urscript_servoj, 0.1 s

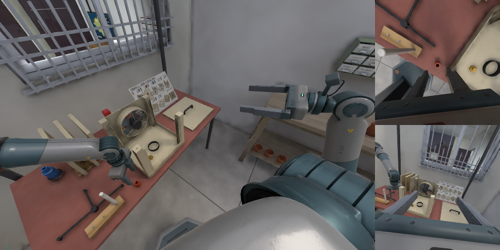R joints -18 41 72 140 -73 77 -19, 374 -436 506, 83 50 -23, 53 -84 9, 128. L joints 90 25 -120 114 -103 63 158, 488 97 127, -1 0 -100, 91 -42 -1, 60. Torso joints 770. Base. Camera 123 -39 778, 61 -33 -72, -47 -88 0
servoj([-0.3058, 0.7139, 1.2643, 2.4358, -1.2677, 1.3521, -0.3247]) # right
rq_move(0) # right
servoj([1.5665, 0.4310, -2.1016, 1.9910, -1.8056, 1.0929, 2.7552]) # left
rq_move(136) # left
set_torso([0.770])
set_base([0.000, 0.000, 0.0000])

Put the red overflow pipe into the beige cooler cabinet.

servoj([-0.3061, 0.7117, 1.2640, 2.4358, -1.2676, 1.3525, -0.3266]) # right
servoj([1.4626, 0.4191, -2.1153, 1.9237, -1.9061, 1.0670, 2.7636]) # left
rq_move(140) # left
set_base([0.000, 0.000, -0.0003])
